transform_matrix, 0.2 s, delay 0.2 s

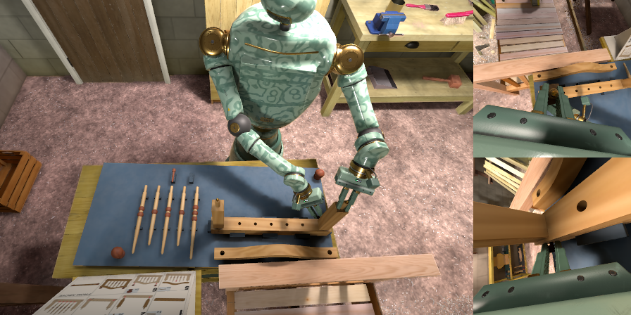R 523 251 64, 46 63 -62, 12 -74 -66, 12. L 556 260 282, 60 -12 -79, -22 -98 -1, 15. Base. Camera 886 -78 1064, -50 -3 -86, -13 99 4
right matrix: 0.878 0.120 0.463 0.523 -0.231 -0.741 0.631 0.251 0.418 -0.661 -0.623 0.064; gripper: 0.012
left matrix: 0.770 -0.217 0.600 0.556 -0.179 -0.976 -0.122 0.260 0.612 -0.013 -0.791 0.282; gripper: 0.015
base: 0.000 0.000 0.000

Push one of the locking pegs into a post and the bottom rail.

right matrix: 0.878 0.122 0.462 0.524 -0.231 -0.740 0.632 0.251 0.419 -0.662 -0.622 0.063; gripper: 0.022
left matrix: 0.764 -0.212 0.609 0.558 -0.180 -0.977 -0.114 0.261 0.619 -0.023 -0.785 0.278; gripper: 0.000
